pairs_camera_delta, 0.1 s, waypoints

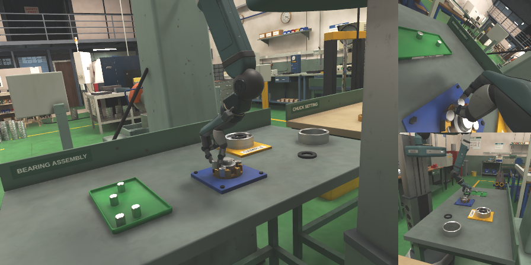R 45 77 774, 9 97 23, -75 -8 66, 7, tips 15 30 124, 16 60 125, 7 45 62. Base. Camera 318, -9 -97 -23

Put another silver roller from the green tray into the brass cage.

position x=+0 y=+2 z=+1 rotation rx=+0.0 ry=+0.1 rz=-0.1 grip=-7 thumb thumb_x=+1 thumb_y=+15 thumb_z=-5 index index_x=+2 index_y=-14 index_z=-5 middle middle_x=+0 middle_y=+0 middle_z=+0 | base forward=+0 left=+0 turn_left=+0.0
